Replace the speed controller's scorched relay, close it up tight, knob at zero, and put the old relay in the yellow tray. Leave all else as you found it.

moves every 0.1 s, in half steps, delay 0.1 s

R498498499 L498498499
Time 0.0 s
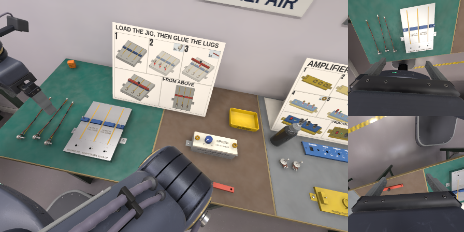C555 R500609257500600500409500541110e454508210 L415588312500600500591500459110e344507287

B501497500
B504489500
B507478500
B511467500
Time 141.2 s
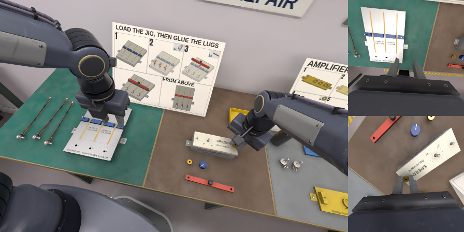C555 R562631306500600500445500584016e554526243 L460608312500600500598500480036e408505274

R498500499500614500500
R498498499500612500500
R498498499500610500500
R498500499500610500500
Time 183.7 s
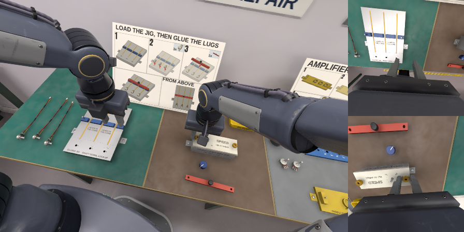C555 R529631312501600500401501511025e548526252 L460608312500600500598500480036e408505274

R499498498500396500500e530522496
R499500498500394500500
R500500500500396500500
R499498498499394498500
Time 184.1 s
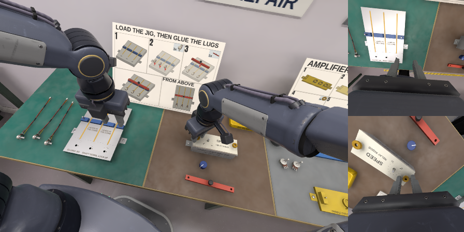C555 R529631312500600500427500432025e555531251 L460608312500600500598500480036e408505274

R498498499499396498500
R498500499500396500500e527524499
R499500498500396500500
R499500498500394500500
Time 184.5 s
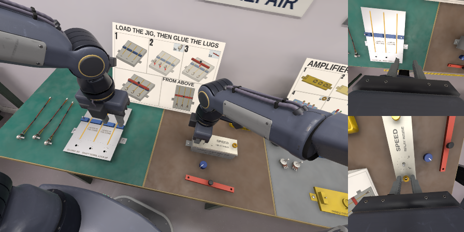C555 R529631312500600500495501400025e560536251 L460608312500600500598500480036e408505274

R498498499499396498500
R499498498499396498500e521528501
R499498498498396501500
R499498498498398501500
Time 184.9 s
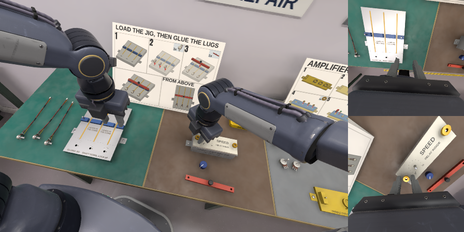C555 R529631312501600500566500425025e565541250 L460608312500600500598500480036e408505274

R498498499500396500500
R498500499500404500500
R499500498500440500500
R500498500500476500500
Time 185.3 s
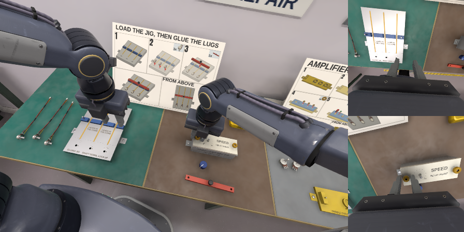C555 R529631312500600500599500486025e567544250 L460608312500600500598500480036e408505274

hold
R498498499500500500475
hold
hold
hold
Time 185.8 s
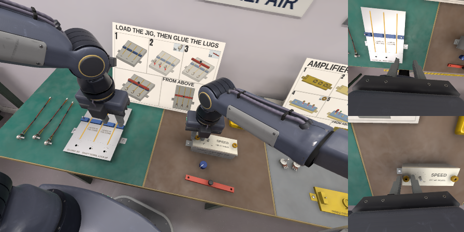C555 R529631312500600500600500490025e567545250 L460608312500600500598500480036e408505274

hold
hold
R498500499500508500500
R498500499502542499500e498496501
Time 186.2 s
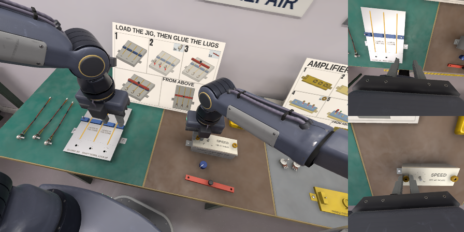C555 R529631312501600500599499490017e567544250 L460608312500600500598500480036e408505274

R498500499502582499500
R498500499500600500500
R498500499500604500500
R498500499502604499500e484480500
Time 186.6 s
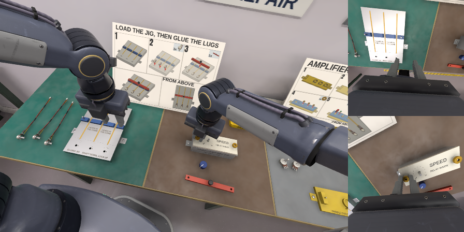C555 R529631312501600500577499436017e564540251 L460608312500600500598500480036e408505274

R498500499502604499500
R498500499501606502500
R498500499501604502500
R498500499502604499500
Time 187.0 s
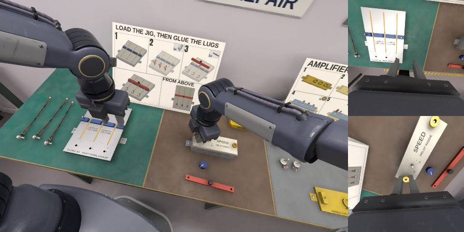C555 R529631312500600500511500401017e560536251 L460608312500600500598500480036e408505274

R498500499502604499500
R498500499502606499500e482484503
R498500499502602499500
R498500499502604499500
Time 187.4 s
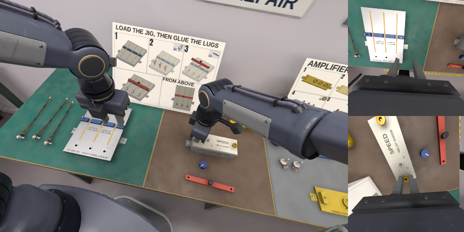C555 R529631312501600500439500421017e555531251 L460608312500600500598500480036e408505274

R498500499502604499500
R498500499502604501500
R498500499502602501500
R498500499500604500500
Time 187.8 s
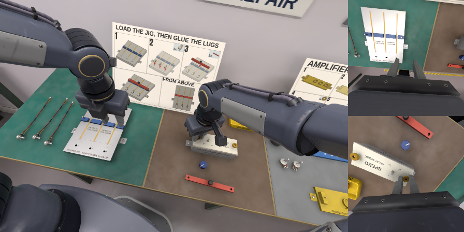C555 R529631312500600500401501484017e550527252 L460608312500600500598500480036e408505274

R498500499500606500500e479488506
R498500501502606499500
R498500501502606499500
R498500499502606499500
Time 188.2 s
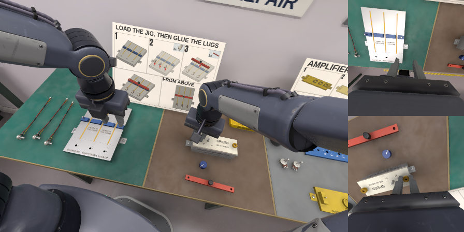C555 R529631312501600500418501557017e544524253 L460608312500600500598500480036e408505274

R498500499502604499500
R498500499502602501500
R498500499501604502500
R498500499500606500500e477492506
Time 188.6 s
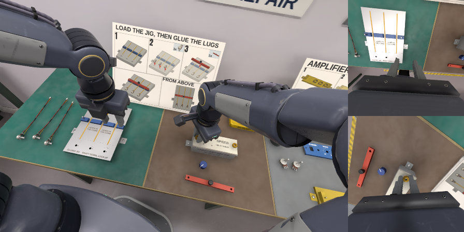C555 R529631312501600500480500598017e538521254 L460608312500600500598500480036e408505274

R498500499502606499500
R498500499502602499500
R498500499502598499510
R499500498502564499508
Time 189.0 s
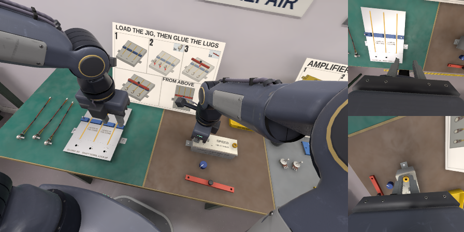C555 R529631312501600500554500584017e532519255 L460608312500600500598500480036e408505274

hold
hold
hold
hold
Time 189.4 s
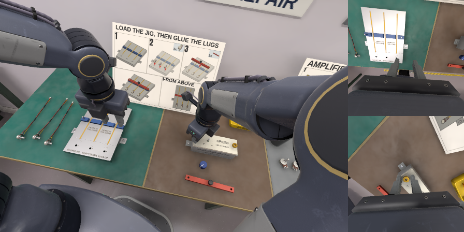C555 R529632312501600500569499573025e531519255 L460608312500600500598500480036e408505274

hold
hold
R498498499500458500500
R498498499498416501500
R501500498498398501500
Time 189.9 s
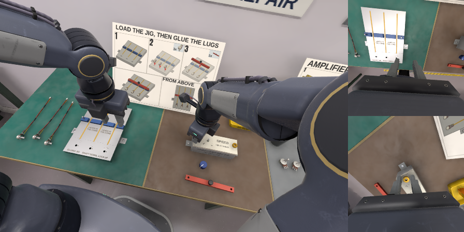C555 R528631312501600500544500590025e533519255 L460608312500600500598500480036e408505274

R502500499500396500500
R499498498500394500500e538514494
R498498499500394500500
R499500498500396500500
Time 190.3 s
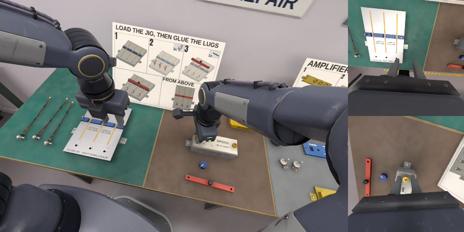C555 R529631312501600500470500595025e540522253 L460608312500600500598500480036e408505274

R499500498498394501500
R499498498498396499500
R499498498500396500500
R499498498500396500500
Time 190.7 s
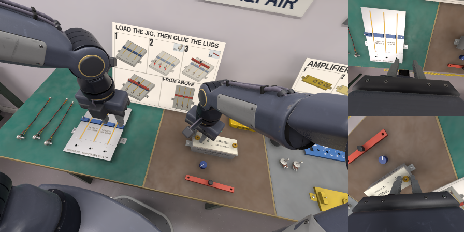C555 R529631312501600500412500547025e546525253 L460608312500600500598500480036e408505274

R499498498500396500500e530520496
R498498499500398500500
R499500498499396498500
R498500499499396498500
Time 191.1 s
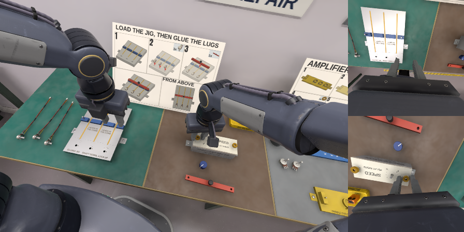C555 R529631312501600501404501473025e551528252 L460608312500600500598500480036e408505274

R498500499498396501500
R499498498498396501500e528524497
R499498498500396500500
R499500498500394500500
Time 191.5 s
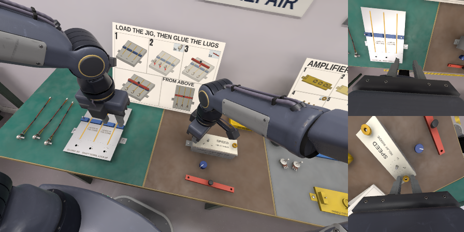C555 R529631312500600500450500414025e557533251 L460608312500600500598500480036e408505274

R499498498500396500500
R500498500500398500500
R498500499500394500500e525526500
R498500499500398500500
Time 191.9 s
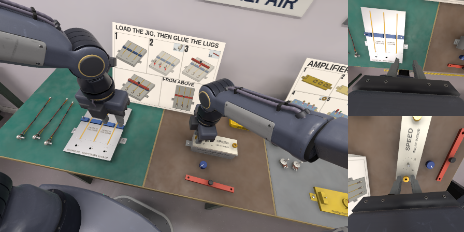C555 R529631312500600500523500403025e561537251 L460608312500600500598500480036e408505274

R499498498499394498500
R499498498499396498500e521526501
R498498499500398500500
R499500498500398500500
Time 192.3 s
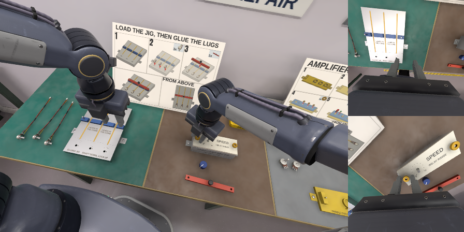C555 R529631312501600500584499446025e566542250 L460608312500600500598500480036e408505274

R499500498500402500500
R498500499500438500500
R498498499500476500500
hold
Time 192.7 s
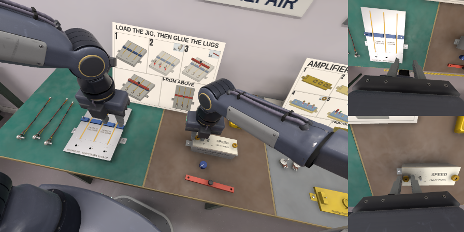C555 R529631312501600500600499490025e568545250 L460608312500600500598500480036e408505274

R499498498500500500475
hold
hold
hold
hold
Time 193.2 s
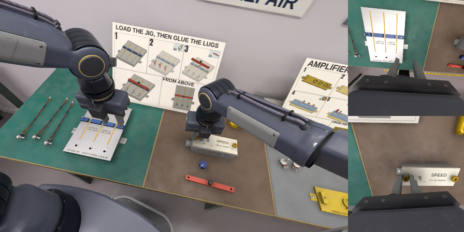C555 R529631312501600500600499490017e568545250 L460608312500600500598500480036e408505274

hold
R498498499500508500500
R498498499500544500500e494496502
R498498499500584500500
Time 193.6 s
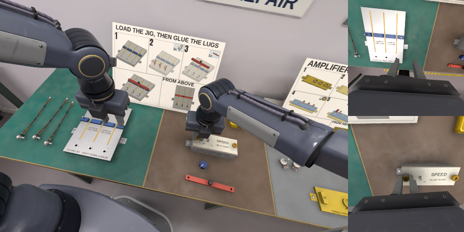C555 R529631312501600500598499478017e567544250 L460608312500600500598500480036e408505274

R498498499500606500500
R498500499502608499500
R498498499502608499500e484480502
R498498499500610500500
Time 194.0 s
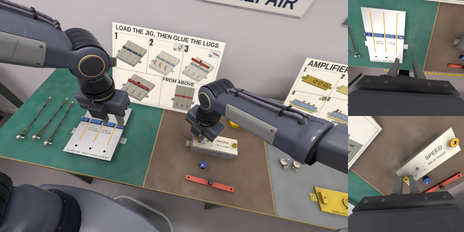C555 R529631312501600500553500415017e563539251 L460608312500600500598500480036e408505274

R498498499501608502500
R498500499502608499500
R498500499502608499500
R498500499502608499500
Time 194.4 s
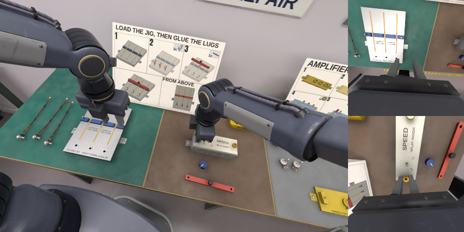C555 R529631312501600500476500403017e558534251 L460608312500600500598500480036e408505274

R498500499502606499500e482484503
R498500499502610501500
R498500499502608501500
R498500499500608500500
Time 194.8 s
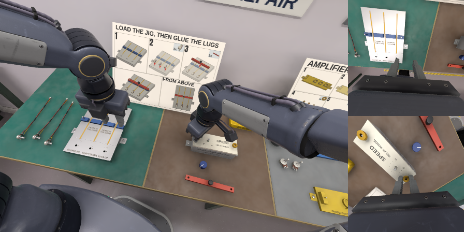C555 R529632312501600500414501449017e554530251 L460608312500600500598500480036e408505274

R498500499500610500500
R498500499502610499500
R498500499502608499500
R498500499500606500500e479488506
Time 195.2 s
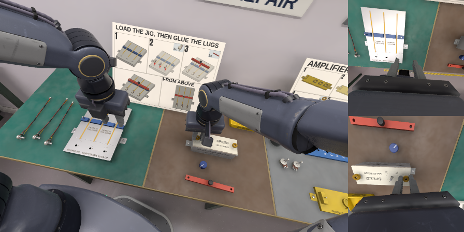C555 R529632312501600500404501526017e547526252 L460608312500600500598500480036e408505274

R498500499500608500500
R498500499502608499500
R498500499502608499500
R498500499502606499500
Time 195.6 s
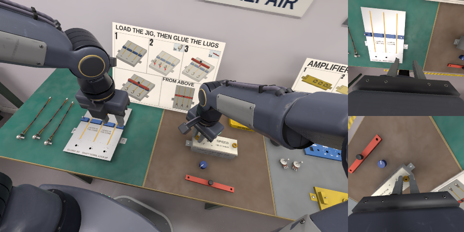C555 R529632312501600500451501587017e542523253 L460608312500600500598500480036e408505274

R498500499502592501500
R498500499502576501500
R498500499502568499500e486496504
R498500499500566500500
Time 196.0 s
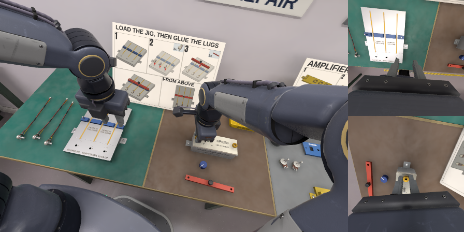C555 R529632312501600500509500600017e537521254 L460608312500600500598500480036e408505274

R498500499501566502500
R498500499502568501500
R499500498502566499500
R499498498500562500500
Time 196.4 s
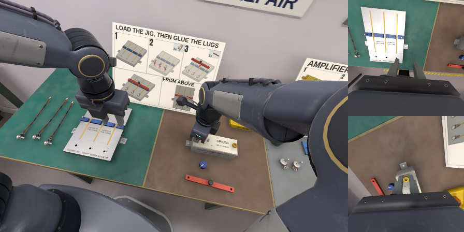C555 R529632312500600501554499584017e533519255 L460608312500600500598500480036e408505274

R499498498500542500500
hold
hold
hold
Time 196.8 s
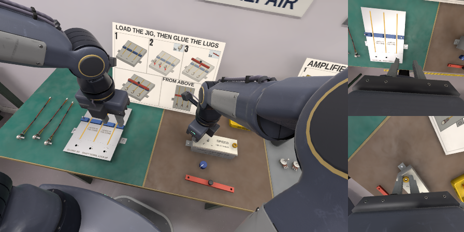C555 R529632312500600501568499573017e531519255 L460608312500600500598500480036e408505274

R499498498500502500513
hold
hold
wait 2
R499500498
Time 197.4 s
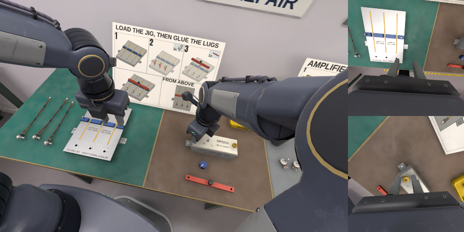C555 R529632312500600500569499573030e531519255 L460608312500600500598500480036e408505274

R499492498500498500500
R499480498
R501472489500492500512
R506468476500480500500
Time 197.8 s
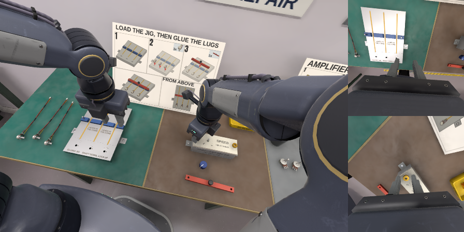C555 R529628312500600500567500575030e531517253 L460608312500600500598500480036e408505274

R511474456499470498500
R516486436500466500500
R518502427500464500500
R517516433500464500500
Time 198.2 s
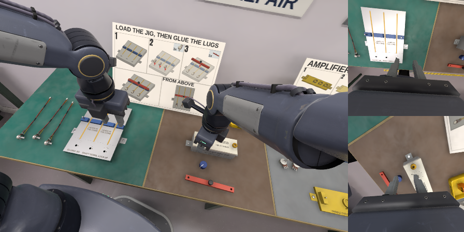C555 R532625300501600501547499588042e535513242 L460608311500600500598500480036e408505274

R513530449500464500500
R508542467498468501500
R504542482498474501500
R502534491500482500500
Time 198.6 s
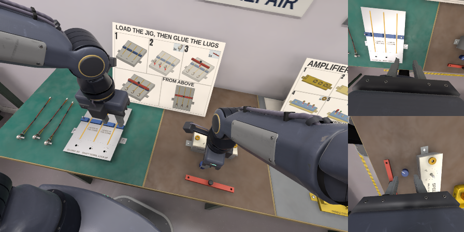C555 R534634292500600500525500597042e538515242 L460608312500600500598500480036e408505274

R501520496502488499500
hold
R498500499
hold
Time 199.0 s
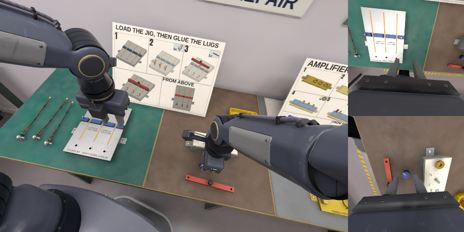C555 R534636292500600501519499598042e538516243 L460608312500600500598500480036e408505274

hold
R499506498
R499516498e508510514
R499528498e509516525
R500536500e506518531
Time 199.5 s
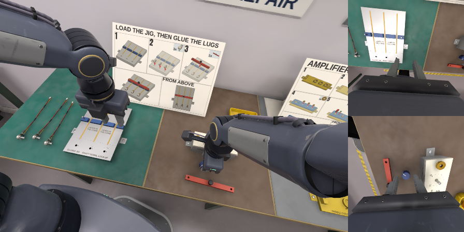C555 R534639292500600501520499598042e539517246 L460608312500600500598500480036e408505274

R499532498498500499500e503518528
R499522498e503512520
R499510498500500500500e501506510
hold
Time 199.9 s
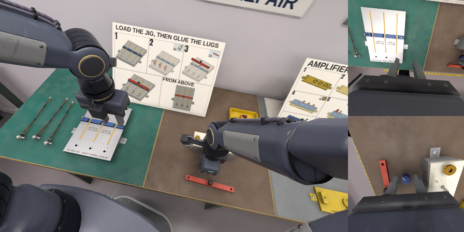C555 R534645292501600499520501598042e540520251 L460608312500600500598500480036e408505274

hold
R499498498500500500460
R499498498500500500460
R499500498500500500460
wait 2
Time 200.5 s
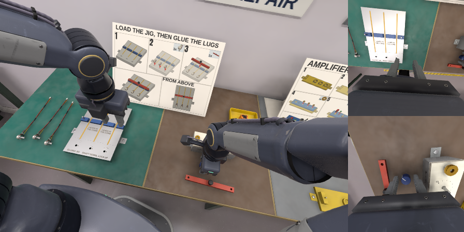C555 R535645292500600500519500598035e540520251 L460608312500600500598500480036e408505274

R499498498500500500473
hold
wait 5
R498488501
R498472501
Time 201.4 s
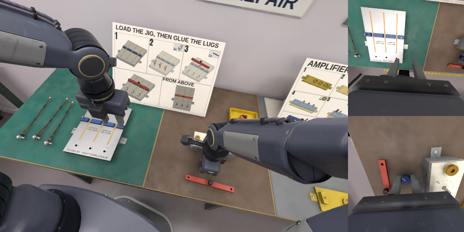C555 R535645292500600499519501598025e540520250 L460608312500600500598500480036e408505274

R498448499
R499430498
R501422510
R505428526
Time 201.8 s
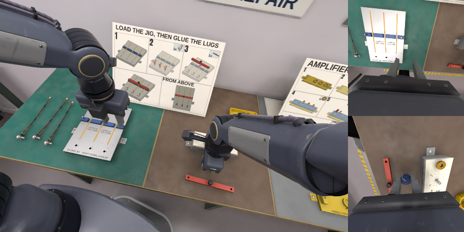C555 R535633292500600500519500598025e538514240 L460608311500600500598500480036e408505274

R510448551
R514472569
R514490569
R513500557
